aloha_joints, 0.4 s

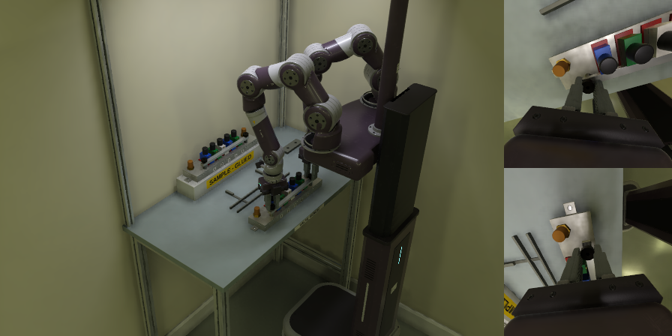R joints -46 33 66 88 1 -7 -45, 225 -21 80, 0 -1 -100, -100 0 0, 25. L joints 14 37 65 102 0 -24 136, 225 232 79, 1 0 -100, -50 -87 -1, 23. Torso joints 930. Base. Camera -790 1575 1382, 53 -64 -56, -77 -64 0
[0.252, 0.639, 1.130, 1.783, 0.002, -0.418, 2.369, 0.24, -0.795, 0.577, 1.156, 1.544, 0.009, -0.130, -0.786, 0.26, 0.930, 0.000, 0.000, 0.000]

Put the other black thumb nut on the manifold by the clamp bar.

[0.252, 0.638, 1.129, 1.784, 0.003, -0.418, 2.368, 0.00, -0.794, 0.578, 1.153, 1.543, 0.008, -0.124, -0.785, 0.42, 0.930, 0.000, 0.000, 0.000]
